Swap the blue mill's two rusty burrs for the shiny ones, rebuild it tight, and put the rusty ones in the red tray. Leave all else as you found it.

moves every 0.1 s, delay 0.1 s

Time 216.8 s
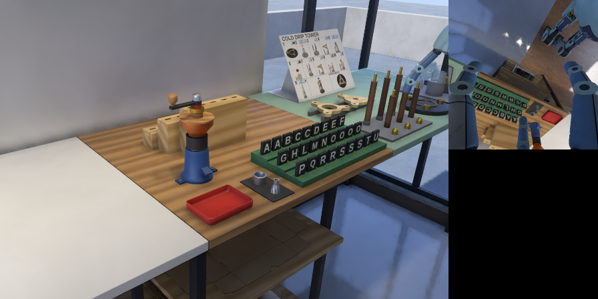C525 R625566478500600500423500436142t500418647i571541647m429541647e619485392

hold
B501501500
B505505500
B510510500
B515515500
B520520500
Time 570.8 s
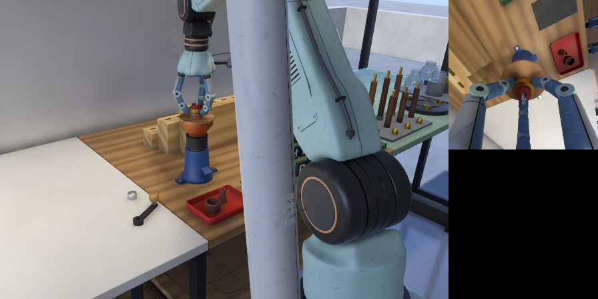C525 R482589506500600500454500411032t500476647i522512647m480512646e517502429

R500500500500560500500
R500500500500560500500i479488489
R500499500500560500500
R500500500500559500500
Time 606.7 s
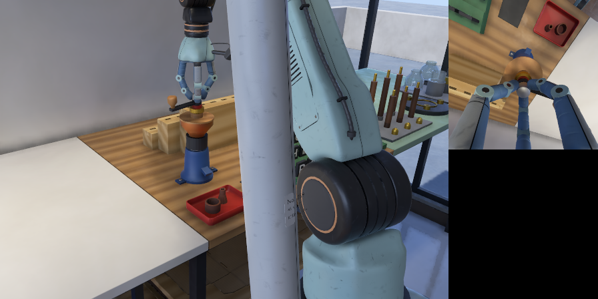C525 R482581506500600500408499461018t500483646i515508647m486509646e518501428

R500499500501560499500
R499499500500560500500
R499499500500560500500
R500499500500561500500
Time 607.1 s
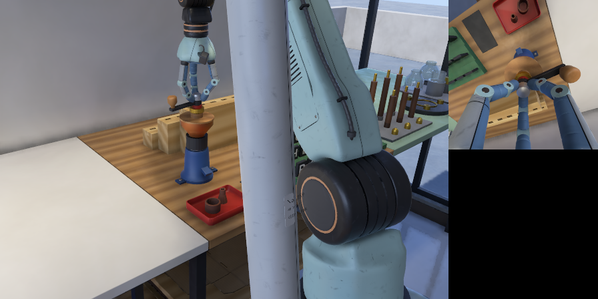C525 R482581506500600500412500547018t500483647i515508647m485508646e518501428

R500499500501561500500
R500499500501560500500
R500499500500560501500
R500499500500560501500
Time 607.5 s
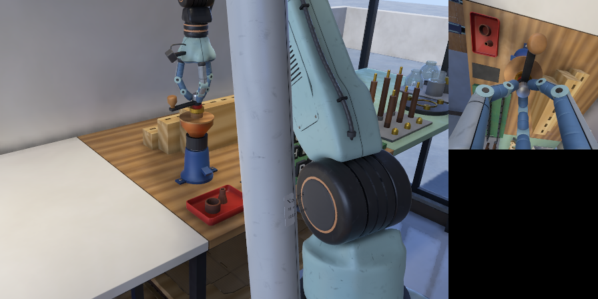C525 R482581506500600500482500598018t500483647i515508647m485508646e518501428

R500499500501560500500
R499499500501561500500
R499499500500561500500
R500499500500561500500
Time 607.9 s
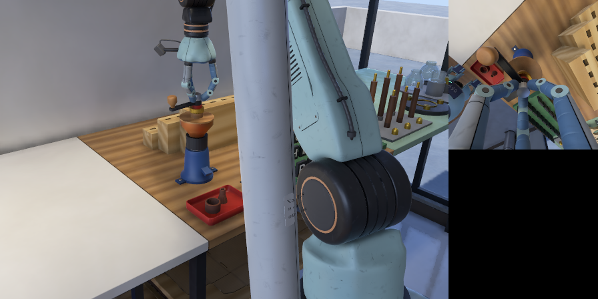C525 R482581506500600500565500576018t500483646i515508647m485508647e518501428

R500499500501560500500
R500499500501559500500
R500499500500559500500
R500499500500560500500
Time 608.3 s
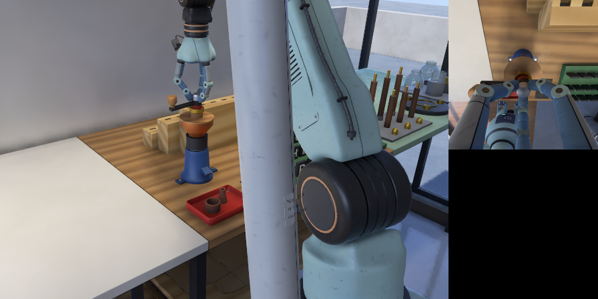C525 R482581506500600500600500496018t500483646i515508647m485508647e518501428

R500499500501560500500
R500499500501556500500
R500499500500536500500
R500499500500513500500
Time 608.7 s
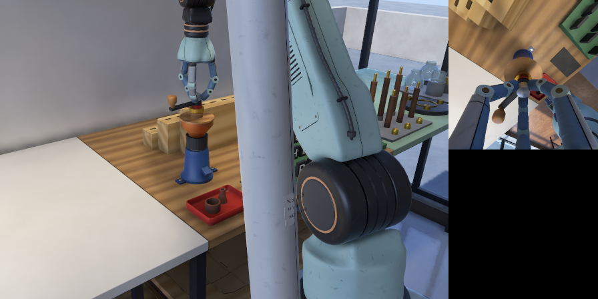C525 R482581506500600500565500424018t500483646i515508647m485508647e518501428

hold
hold
hold
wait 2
R500498500
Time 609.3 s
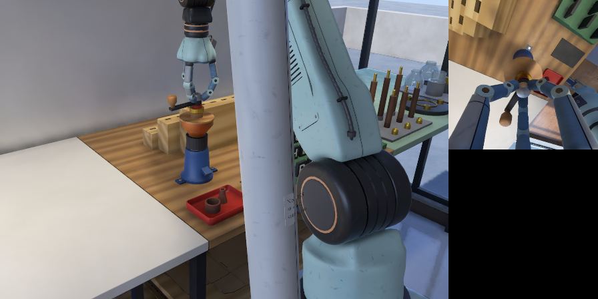C525 R482581506500600500561500421018t500483646i515508647m485508647e518501428

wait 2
R500498500500499500500t500506498i493497497m507495497
R500498500500494500500t500499500i499500500m501500500
R500499500500475500500t500498500i502501500m498501500
R500499500500455500500t500496499i503501499m497502499
R500499500499443500500t500495499i505502499m496503499
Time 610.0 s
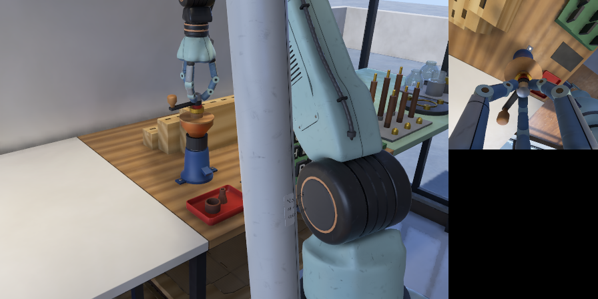C525 R482580506500600500579500439022t500481647i517510647m483509647e518501428

R500500500499441500500t500496500
R500501500500440500500
R500500500500439500500i501500500
R500500499500439500500
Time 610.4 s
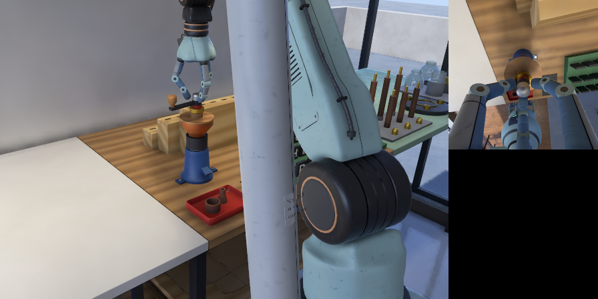C525 R482580506500600500597500523031t500477646i521512646m480512646e518501428

R500500500500441500500
R500500500499440500500
R500500500499439500500
R500501500500441500500
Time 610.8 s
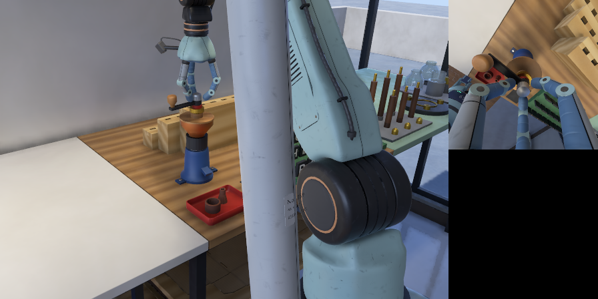C525 R482580506500600500543500590031t500477646i521511646m479512646e518501428

R500500500500440500500
R500500500500439500500
R500500500500441500500
R500500500500439500500
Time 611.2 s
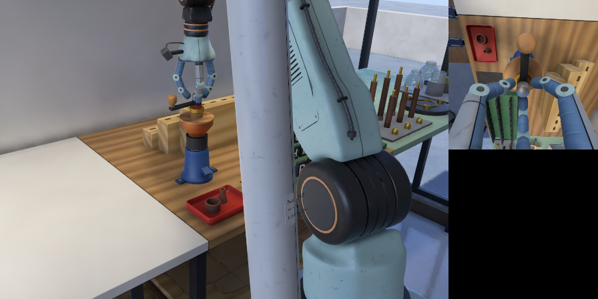C525 R481580506500600500457500590031t500477646i521511646m479512646e518501428

R500500500499440499500
R500500500499440499500
R500500500500440500500
R500500500500440500500
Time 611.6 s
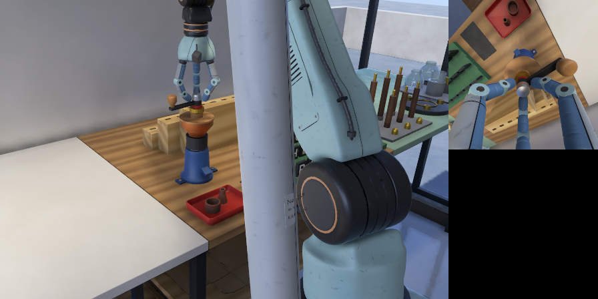C525 R481580506500600500403500522031t500477646i521511646m479512646e518501428

R500500500500439500500
R500500500499441500500
R500500500499439500500
R500500500500439500500
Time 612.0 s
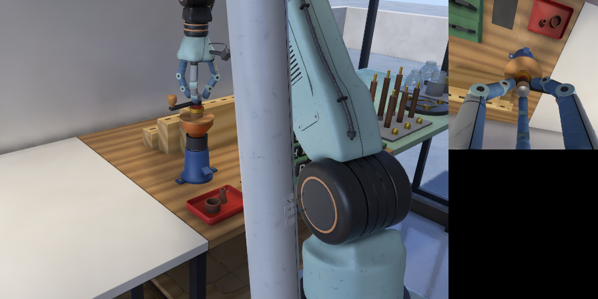C525 R482580506500600500422500438031t500477646i521511646m479512646e518501428

R500500500500440500500
R500500500500440500500
R500500500500444500500
R500500500500464500500
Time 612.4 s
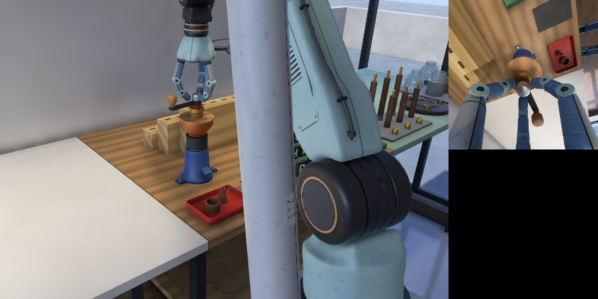C525 R482580506500600500499500400031t500477646i521511646m479512646e518501428

R500500500500486500500
R500500500
hold
hold
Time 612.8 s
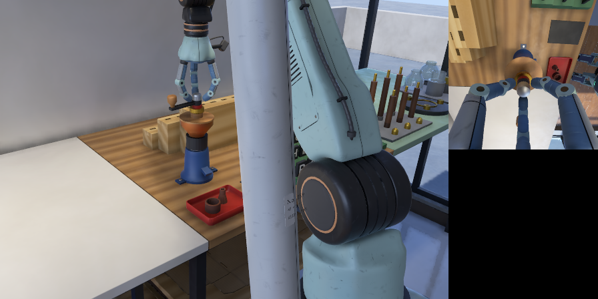C525 R482580506500600500521500402031t500477646i521511646m479512646e518501428

hold
hold
R500501500
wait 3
R500500500500501500500t500505500i496498500m504498500
R500500500500502500500
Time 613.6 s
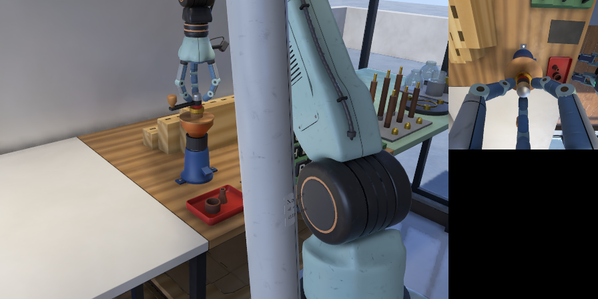C525 R482581506500600500520500402031t500477647i521511646m479512646e518501428

R500500500500503500500t500505500i496498500m504498500
R500500500500507500500t500505500i496498500m504498500
R500500500500524500500t500503500i496498500m504498500
R500500500500544500500t500499500i500501500m504497500
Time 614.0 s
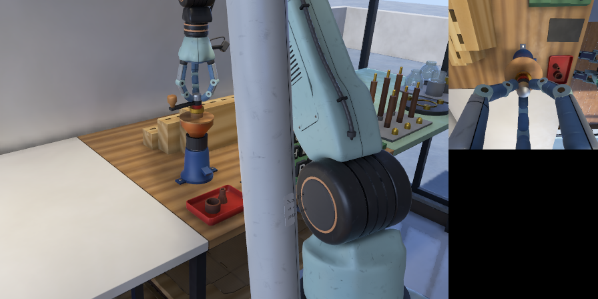C525 R482580506500600500510500401021t500482647i517509647m484510647e518501428

R500500500500556500500t500504498i495498498m504497498
R500500500500559500500t500509496i489495495m508494495
R500500500501560500500t500513494i485492492m512492492
R500500500501561500500
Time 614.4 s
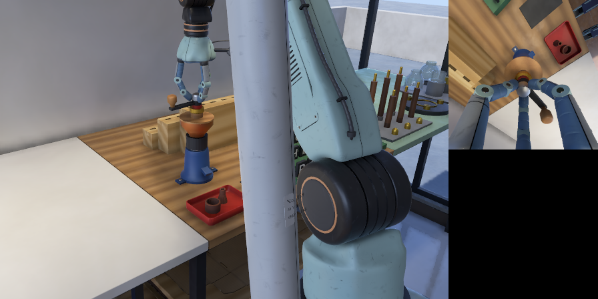C525 R482581506500600500435500424019t500483647i516509647m486509646e518501428

R500500500500561500500m511492493
R500499500500560500500i487493493
R500499500500559500500
R500499500500561500500
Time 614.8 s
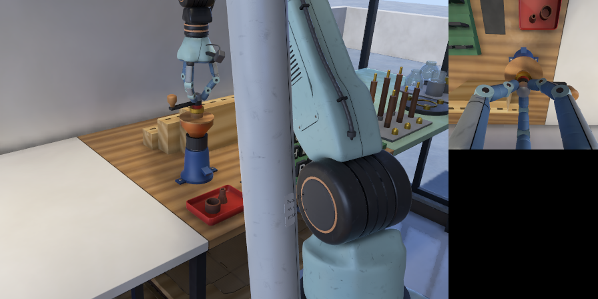C525 R482581506500600500400500503018t500483646i515508646m486509646e518501428

R500499500501561500500
R499499500501560500500
R499499500500560500500
R500499500500560500500
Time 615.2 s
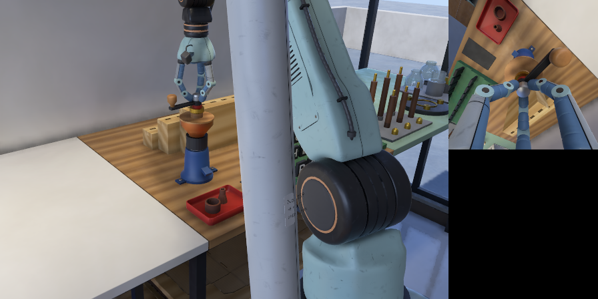C525 R482581506500600500441500581018t500483646i515508646m485509646e518501428

R500499500501561500500
R500499500501560500500
R499499500501559500500
R499499500501560500500
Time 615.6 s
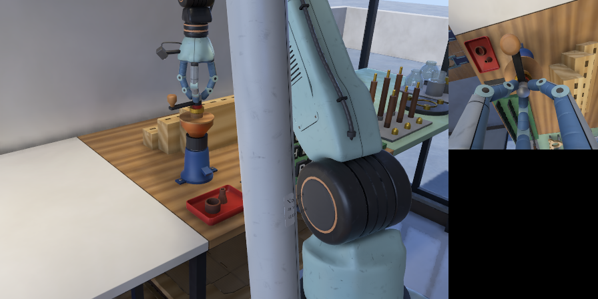C525 R482581506500600500526500596018t500483646i515509646m485509646e518501428

R500499500501560500500
R500499500501561501500i489492493m512491493
R500499500500560501500
R500499500500560500500
